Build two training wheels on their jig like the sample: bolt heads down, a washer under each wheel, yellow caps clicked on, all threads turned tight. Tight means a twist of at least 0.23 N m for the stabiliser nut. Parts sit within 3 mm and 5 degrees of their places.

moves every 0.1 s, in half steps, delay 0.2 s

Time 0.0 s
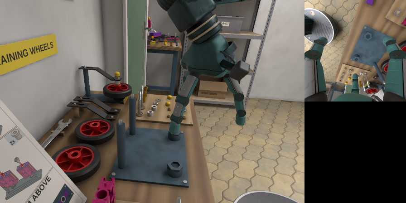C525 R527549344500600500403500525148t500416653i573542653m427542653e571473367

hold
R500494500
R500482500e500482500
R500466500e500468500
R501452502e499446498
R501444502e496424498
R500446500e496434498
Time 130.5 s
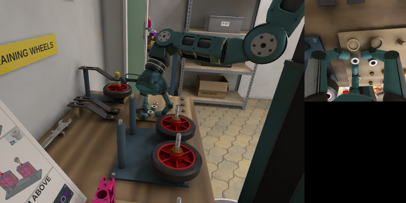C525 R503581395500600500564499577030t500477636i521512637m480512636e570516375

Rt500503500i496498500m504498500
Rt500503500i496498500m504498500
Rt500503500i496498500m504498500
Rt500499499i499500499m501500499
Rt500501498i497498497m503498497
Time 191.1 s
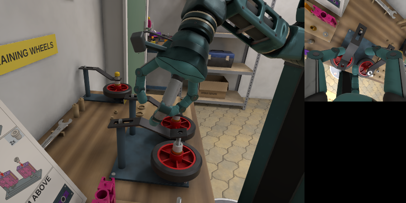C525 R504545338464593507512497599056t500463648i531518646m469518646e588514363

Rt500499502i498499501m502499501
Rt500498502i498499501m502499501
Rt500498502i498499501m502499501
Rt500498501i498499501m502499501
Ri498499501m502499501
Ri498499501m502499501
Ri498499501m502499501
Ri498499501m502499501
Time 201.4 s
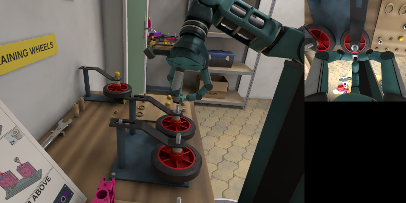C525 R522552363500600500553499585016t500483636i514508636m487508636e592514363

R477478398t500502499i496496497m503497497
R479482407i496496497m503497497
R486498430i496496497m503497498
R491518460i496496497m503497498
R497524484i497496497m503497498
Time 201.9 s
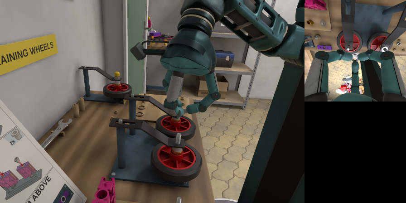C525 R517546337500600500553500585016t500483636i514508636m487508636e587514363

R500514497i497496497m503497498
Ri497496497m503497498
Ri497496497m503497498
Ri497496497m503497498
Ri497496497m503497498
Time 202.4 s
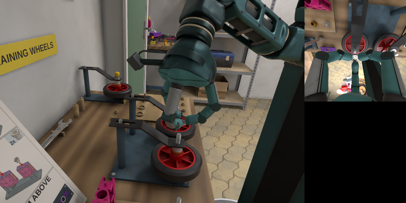C525 R516550334500600500553500585016t500483636i514508636m487508636e586514363

Ri497496497m503497498
Ri497496497m503497498
Ri497496497m503497498
Ri497496497m503497498
Ri497496497m503497498
R500506500i497496497m503497498
R500516500i497496497m503497498
R500524500i497496497m503497498
R500526500i497496497m502497498
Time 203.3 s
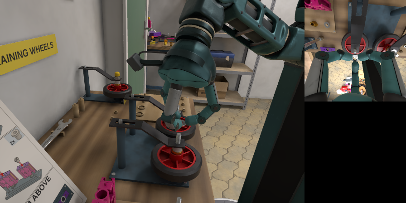C525 R516551334500600500553500585016t500483636i514508636m487508636e587514363

R500524500i497496497m502497498
R500518500i497496497m502497498
R500512500i497496497m502497498
R500510500i497496497m502497498
R500508500i497496497m502497498
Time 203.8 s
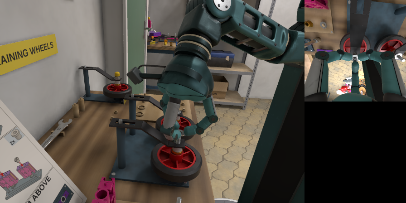C525 R516557334500600500553500585016t500483636i514508636m487508636e588514363

Ri497496497m502497498
Ri497496498m502497498
Ri497496498m502497498
Ri497496497m502497498
R500506500i497496497m502497498
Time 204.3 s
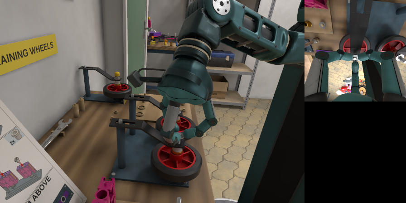C525 R516558334500600500553500585016t500483636i514508636m487508636e589514363

R500518500i497496497m502497498
R500524500i497496497m502497498
R499518498i497496497m502497498
R500510500i497496497m502497498
Ri497496498m502497498
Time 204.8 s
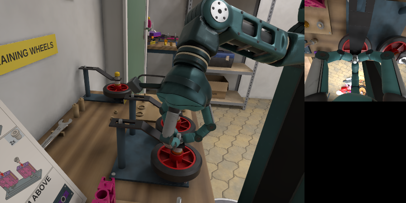C525 R516561334500600500553500585016t500483636i514508636m487508636e589514363

Ri497496498m502497498
R500502500i497496498m502497498
Ri497496498m502497498
Rt500501499i498498499m501498499
Rt500500501i499500500m501500500
Rt500499500i501501500m499501500
Rt500498500i502501500m498501500
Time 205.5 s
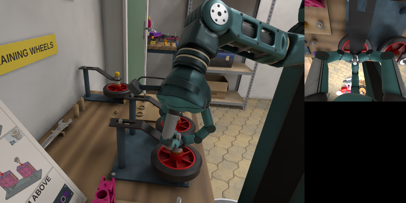C525 R516562334500600500553500585016t500483636i514508636m487508636e589514363

Rt500497500i503502500m497502500
Rt500496500i503502500m497502500
Rt500495500i504503500m496502500
Ri504502501m496502501
Rt500496501i502501501m496502501
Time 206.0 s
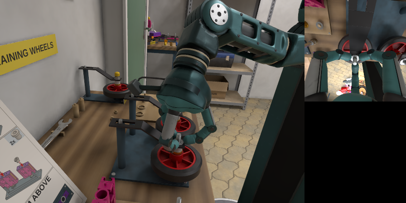C525 R516562334500600500553500585022t500480635i517510635m484509636e589514363

Rm499501501
hold
Rt500499501m501499500
R500490500t500500501
R500470500
R498452513500506500500t500502500m499500500
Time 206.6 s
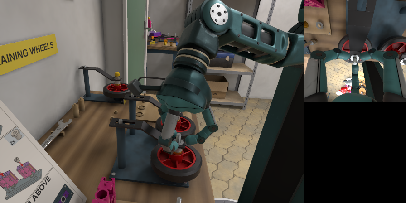C525 R516562334500600500553500585028t500476636i519511636m481511637e589514363

R495444534500514500500
R493454562500522500500
R490474589500528500500
R489490606502530499500
R488498611502528499500
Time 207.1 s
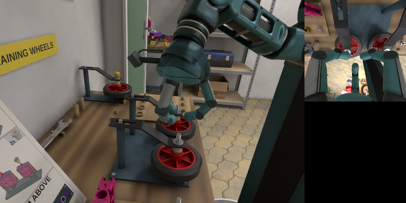C525 R515551343500600499562501578027t500478636i519511636m481511637e589514363

R488500611502528499500
R488500611502530499500
R488500611503530500500
R488500611503528500500
R488500611503528500500
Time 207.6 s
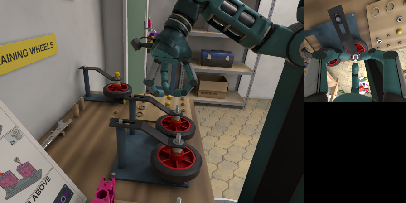C525 R512550372500600499581500559027t500478636i519511636m481511637e587514364

R488500611500530500500
R487502610500530500500
R489506608503528500500
R491524599503528500500
R492552584503530500500
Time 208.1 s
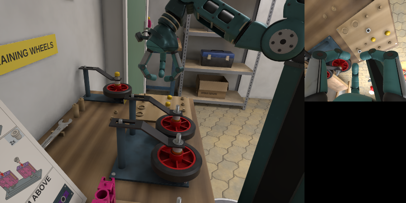C525 R509550400500600499593500536027t500478636i519511636m481511637e578513371

R493574556503528500500
R497588527503526500500
R500586506501522502500
R500572497501516502500
R502548496500508500500
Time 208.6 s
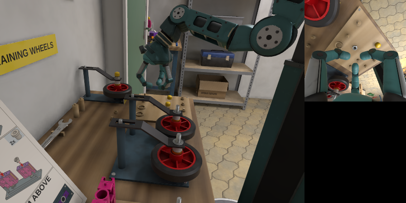C525 R507567416500600499599500512027t500478636i519511636m481511637e575512376

R500522497
hold
R500500500501500502500
hold
hold
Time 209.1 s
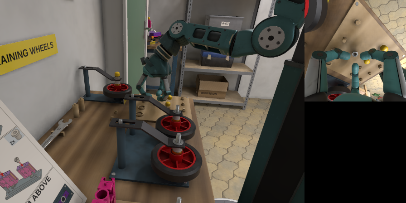C525 R507575416500600499600500506027t500478636i519511636m481511637e576512376

hold
R499514498
R499530498
R500534497
R502526499
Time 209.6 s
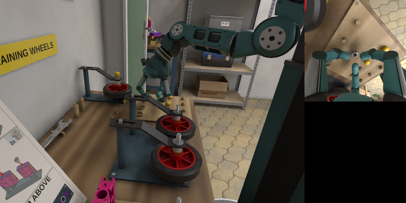C525 R508577416500600500600500506027t500478636i519511636m481511637e576512375

R502514499
R500504500
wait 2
Rt500505500i496498500m504497500
hold
Ri496498500m504497500
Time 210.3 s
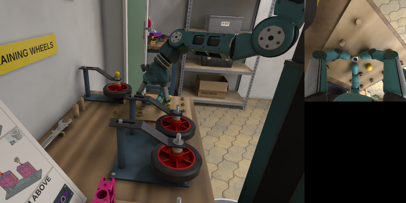C525 R508581416500600500600500506027t500478636i519511636m481511637e575512376

Rt500504500i496498500m505497500
Ri496498500
Rt500504500i496498500m505497500
Rt500500499i499499500m501499499
Rt500501498i497498497m504498497
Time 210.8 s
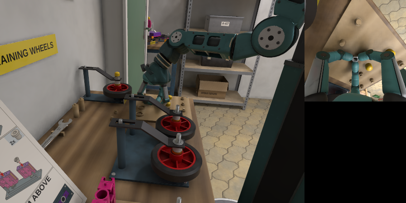C525 R508581416500600500600500506015t500484636i514508637m487508637e575512376

Rt500503497i494497495m506496495
Rt500505497i494496495m507496495
R500492500
R500478500t500504498
R500460500500496500500
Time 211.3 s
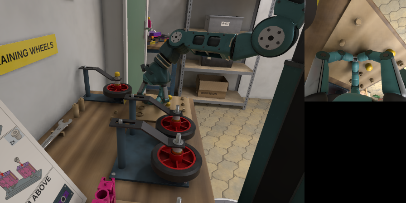C525 R508581416500600500600500506012t500485636i513507636m488507636e575512376

R500442500500486500500
R500428497500476500500
R499424493500466500500
R501430480500462497500
R504440459500460497500
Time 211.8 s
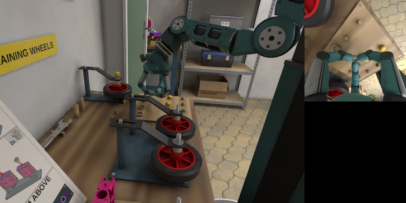C525 R508572416500600500599500513012t500485636i513507636m488507636e576512376

R507454441500460500500
R507468430498460501500
R508480424499460498500
R507486422499460498500
R507490422499460498500
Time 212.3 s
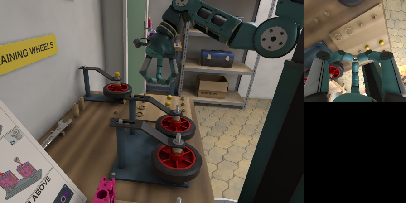C525 R509556406499600501589500546012t500485636i513507636m488507636e576512374

R507488422499460498500
R508488421499460498500
R508490421497460500500
R508490421498460501500
R507488422498462501500
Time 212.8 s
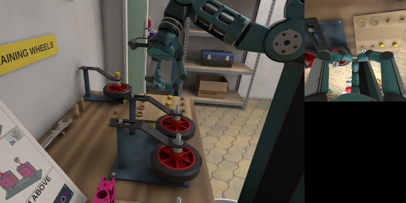C525 R511552384500600501564499577012t500485636i513507636m488507636e579513369

R508488424499462498500
R508488424499460498500
R508488421500460500500
R508490421498460501500
R507490422497460500500
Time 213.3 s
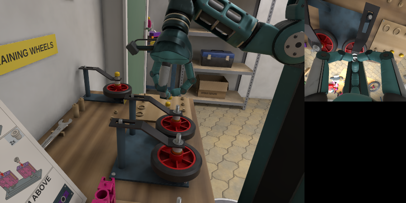C525 R513550366500600501537499593012t500485636i513507636m488507636e579513366

R507490422499462498500
R507490422499464498500
R507492420499466498500
R507504435497470500500
R504522462498476501500
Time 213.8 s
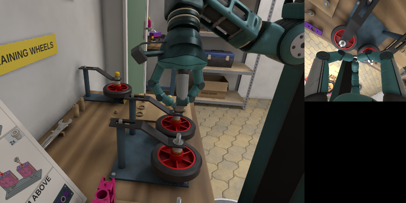C525 R515547343500600501498499600012t500485636i513507636m488507636e576513363

R501526486498484501500
hold
hold
hold
R500500500
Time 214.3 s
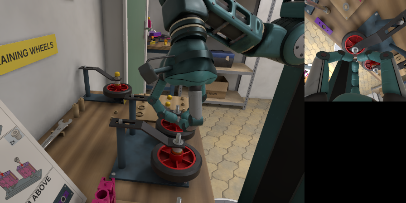C525 R516550334500600500480500598012t500485636i513507636m488507636e575512361

hold
hold
hold
R501510502
R503520500
R503526500
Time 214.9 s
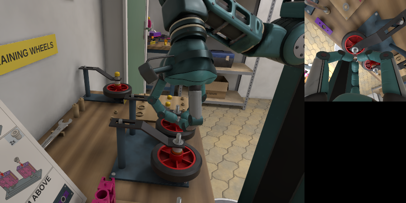C525 R516550334500600500480500598012t500485636i513507636m488507636e575512361

R500524500
R500518500
R500514500
R500512500
R500510500
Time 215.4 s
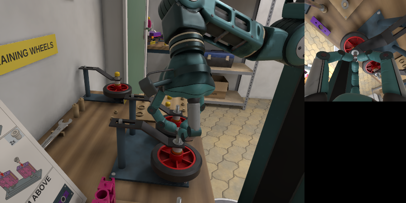C525 R516556334500600500480500598012t500485636i513507636m488507636e576513361

R500506500
Rt500503498i495495496m506495495
Ri495495496m506495495
Ri495495496m506495495
Ri495495496m506495495
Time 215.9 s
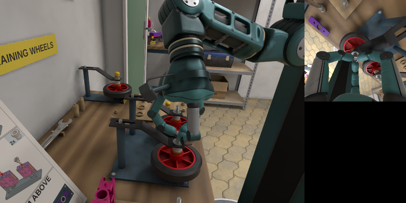C525 R516558334500600500480500598012t500485636i513507636m488507636e577513361

R500506500i495495496m506495495
R500510500i495495496m506495495
R501512502i495495496m506495495
R500510500500506500500i495495496m506495495
R500506500500534500500i495495496m506495495
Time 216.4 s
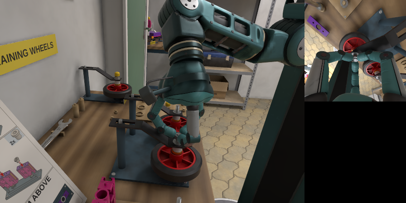C525 R516559334500600500480500598012t500485636i513507636m488507636e577513361

R502502499500566500500i495495496m505496495
R502502499500584500500i495495497m505496496
R502502499500588500500i495495497m505495496
R502502499500590500500t500503499i495495497m505495497
R502502499500588500500i495495496m505495496
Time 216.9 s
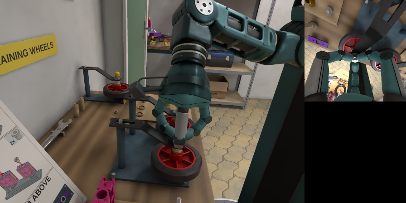C525 R516560334500600500526500597012t500485635i513507635m488507635e583514362

R500502497500588500500i495495496m505495496
R499502498500582500500i495495496m505495496
R499502498500554503500i495495496m505495496
Ri495495496m505495496
Ri495495496m505495496
